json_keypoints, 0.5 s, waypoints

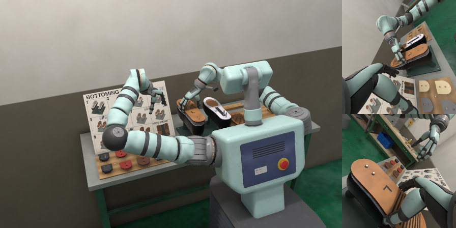R 492 100 171, 3 1 -100, 0 100 1, 71, tips 13 -1 105, 18 81 105, 4 84 106. L 435 286 249, 0 0 -100, -58 82 0, 81, tips 13 10 103, 18 -89 104, 3 -90 105. Base. Camera -710 601 913, 82 -27 -51, -33 -94 -4
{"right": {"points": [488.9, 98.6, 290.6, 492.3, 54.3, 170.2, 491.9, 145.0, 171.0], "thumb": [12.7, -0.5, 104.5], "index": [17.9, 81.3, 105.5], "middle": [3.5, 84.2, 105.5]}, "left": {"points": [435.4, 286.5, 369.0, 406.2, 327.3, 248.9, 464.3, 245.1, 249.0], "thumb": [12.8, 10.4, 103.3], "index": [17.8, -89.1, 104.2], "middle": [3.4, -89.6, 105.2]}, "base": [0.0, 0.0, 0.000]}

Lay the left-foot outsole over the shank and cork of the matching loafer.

{"right": {"points": [489.8, 99.2, 274.6, 491.9, 61.5, 154.5, 492.3, 137.7, 154.8], "thumb": [12.7, 17.4, 104.6], "index": [17.2, 70.6, 106.5], "middle": [3.6, 78.0, 105.6]}, "left": {"points": [436.8, 285.5, 369.0, 406.3, 326.6, 249.4, 464.3, 244.4, 248.7], "thumb": [12.7, 10.3, 103.3], "index": [17.8, -89.1, 104.3], "middle": [3.4, -89.5, 105.2]}, "base": [0.1, 0.2, -0.001]}
